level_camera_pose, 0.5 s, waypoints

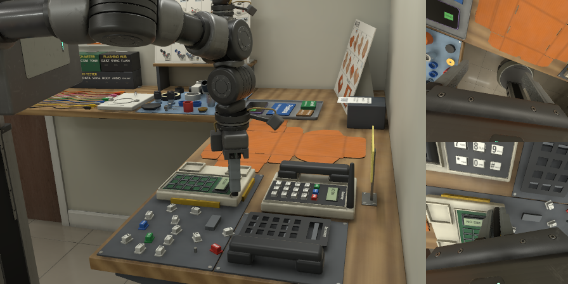R 27 389 899, 0 100 0, 6 0 -100, 13. L 26 211 1456, 0 100 0, -15 0 -99, 110. Base. Camera 1240, -1 31 95, 100 5 0
R507597475500600500506500400013 L507553614500600500485500401110 B500500500

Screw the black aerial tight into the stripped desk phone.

R507597475500600500415500448009
